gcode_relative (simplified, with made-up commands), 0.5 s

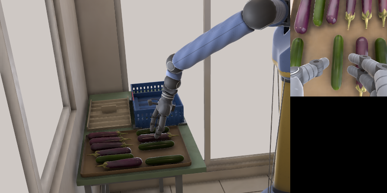R 560 -745 950, 13 -31 -94, -91 -41 1, 42, tips 0 -33 176, 15 31 178, -15 31 178. Base. Camera 2005 -267 1765, -87 -31 -38, -31 95 -7

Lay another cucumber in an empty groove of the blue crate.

G91 G1 X2.3 Y0.0 Z-54.4 A-1.4 B2.7 C0.2 S41.2
